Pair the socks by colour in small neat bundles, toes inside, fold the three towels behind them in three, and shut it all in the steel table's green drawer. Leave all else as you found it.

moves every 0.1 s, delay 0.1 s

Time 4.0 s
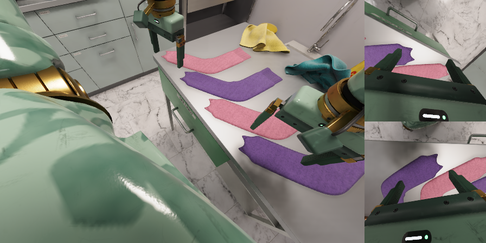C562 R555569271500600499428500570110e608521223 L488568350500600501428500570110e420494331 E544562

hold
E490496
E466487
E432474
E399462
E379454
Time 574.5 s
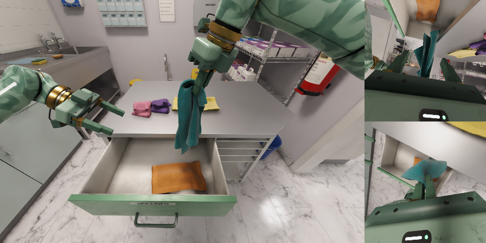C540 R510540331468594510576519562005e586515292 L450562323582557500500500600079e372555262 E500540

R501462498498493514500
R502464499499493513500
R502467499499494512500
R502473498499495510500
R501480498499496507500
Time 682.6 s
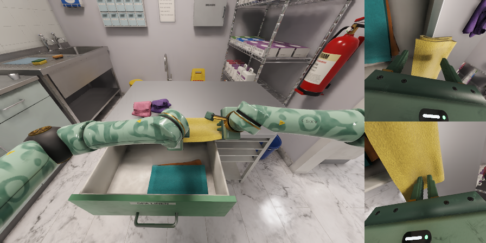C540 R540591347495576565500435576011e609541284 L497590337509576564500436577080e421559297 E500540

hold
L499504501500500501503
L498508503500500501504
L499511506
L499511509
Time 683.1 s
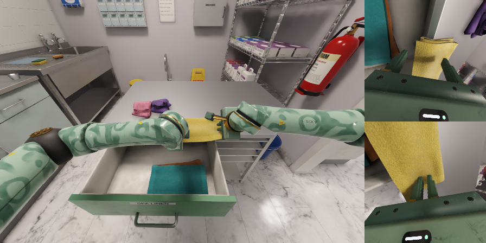C540 R540591347495576565500435576011e609541284 L496592338508576564500436577084e421560297 E500540

L500510512
L500507515
L500503517
L500500516500501500494
L500494510
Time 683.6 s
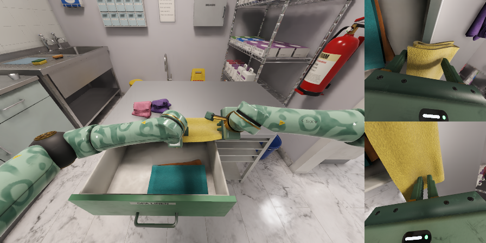C540 R540591347495576565500435576011e609541284 L496596345508576564500436577084e421563297 E500540

L500488504500500500492
L500485500
L500486498500500500492
L500490496
L500493495500500500492
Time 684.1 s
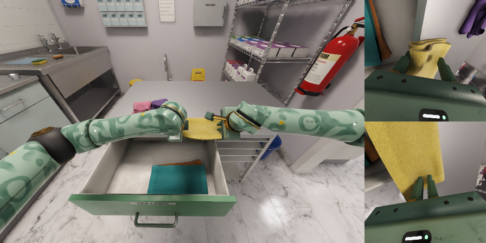C540 R540591347495576565500435576011e609541284 L496591347509577564501436577064e422560298 E500540

L500497496
L500499498500500500492
hold
hold
hold
L500501499500500500491
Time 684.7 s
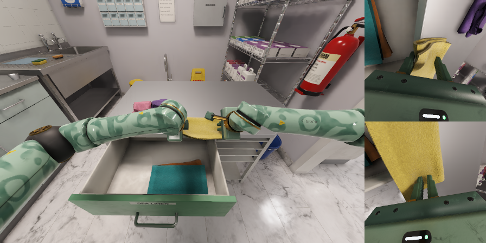C540 R540591347495576565500435576011e609541284 L496589345509577564501436577048e421559298 E500540

L500503497
L500504496500500500492
L500504496
L500503496500500500491
L500503496
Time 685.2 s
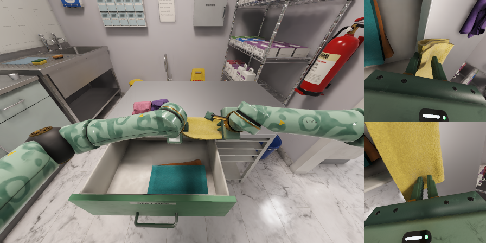C540 R540591347495576565500435576011e609541284 L496591344509577564501436577031e421560297 E500540

L500504497500500500492
L500504497
L500503497500500500497
hold
hold
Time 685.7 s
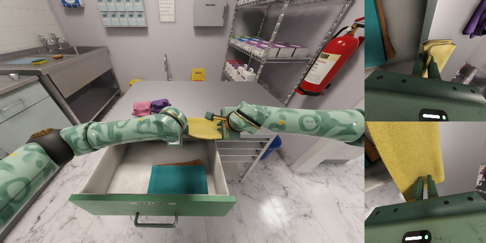C540 R540591347495576565500435576011e609541284 L496593342509576564501436577013e421561297 E500540

L501501500500500500495
hold
L500501500499500500497
hold
L500501500499500500497
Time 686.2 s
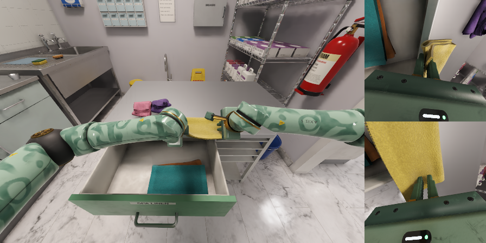C540 R540591347495576565500435576011e609541284 L496593342509576564501436577009e421561297 E500540

L500501500500500500497
L500501500500500500497
L500501500500500500497
hold
L500501500499500500497
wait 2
R500495499
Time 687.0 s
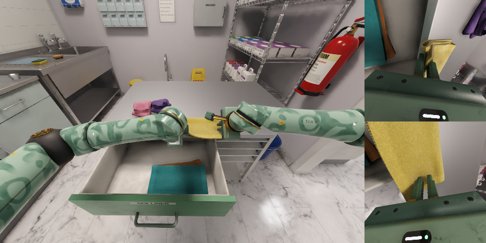C540 R540591347495576565500435576011e609541284 L496592342509576564500436577008e421561297 E500540

R501489498499500500506
R501484497499500500500
R500482494499500500513
R500481487
R501484479500500500515
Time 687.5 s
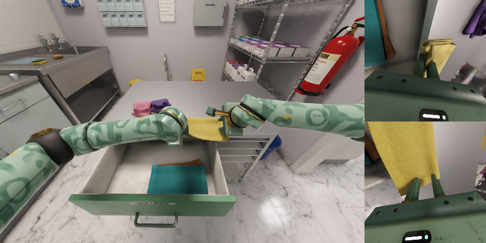C540 R541586346495577564500436577030e610538283 L496592342509576564500436577008e421560297 E500540

R501489476
R501495477500500500530
R500506480
R500517483499500500509
R500521491
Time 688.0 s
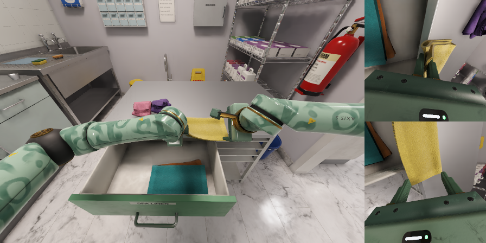C540 R541582335495577564500436577075e613535280 L496592342509576564500436577008e421560297 E500540

R500519499
R500515503
R499512504
R500506503
R500502502
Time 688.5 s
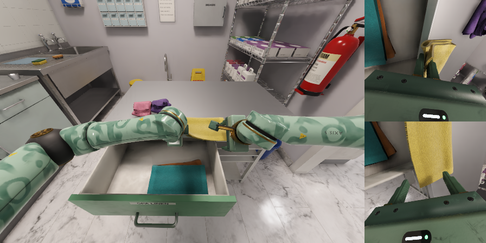C540 R541591334495577563500437577083e613540280 L496592342509576564500436577008e421560297 E500540

hold
hold
R500502501
R501505504501500500500
R502507507
